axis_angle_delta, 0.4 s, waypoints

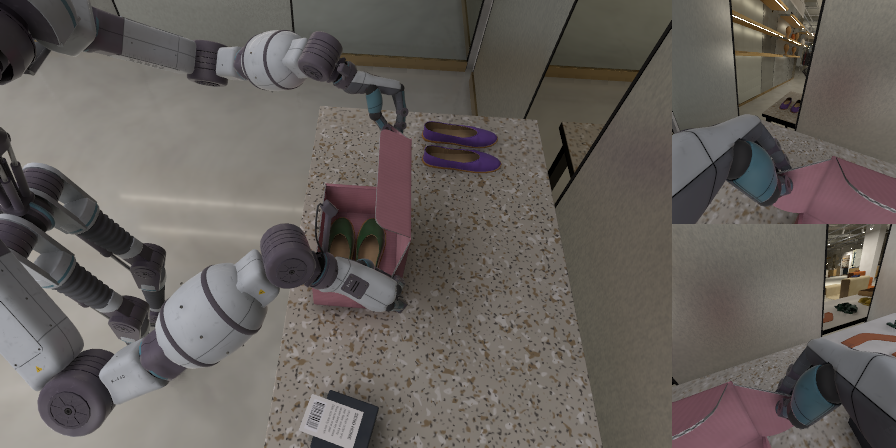R 840 -207 269, 36 49 -79, 80 -60 -1, 0, tips 20 47 153, 30 64 155, 5 69 154. L 840 206 270, 37 -50 -78, -80 -60 -1, 0, tips 20 -45 153, 29 -63 153, 5 -65 155. Base. Camera 774 -646 1107, -5 56 -83, 100 9 0

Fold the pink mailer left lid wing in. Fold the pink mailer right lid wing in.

right position: -2.5 3.0 0.0; rotation: -0.01 -0.02 -1.00 14.4; thumb: 0.2 1.2 -0.4; index: -0.1 -1.0 -0.4; middle: 0.1 -0.6 -0.3
left position: -2.5 -2.8 -0.1; rotation: 0.01 0.01 1.00 14.5; thumb: 0.2 -1.2 -0.4; index: -0.1 0.4 -0.2; middle: 0.1 0.8 -0.4
base: 0.0 0.0 0.0
